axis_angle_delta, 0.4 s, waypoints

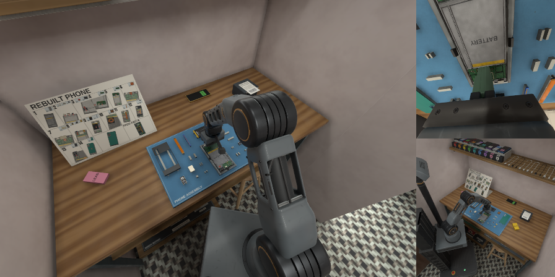R 470 235 38, 0 0 -100, -65 76 0, 0. Base. Head 10 53. Camera 13 179 696, 60 10 -80, 17 -99 0

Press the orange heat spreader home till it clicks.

position: 0.0 0.0 -1.2; rotation: -0.25 0.74 -0.62 0.6
base: 0.0 0.0 0.0
head: -0.3 -0.1
